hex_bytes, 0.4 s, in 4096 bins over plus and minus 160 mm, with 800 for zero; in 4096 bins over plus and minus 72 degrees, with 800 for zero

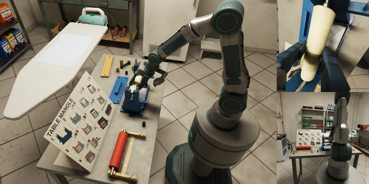R 24 808 856, -35 94 8, 92 35 -19, 47. Base. Camera 919, 1 71 71, 100 -2 0

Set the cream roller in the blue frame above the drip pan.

7FE83A88D800800800966800800800
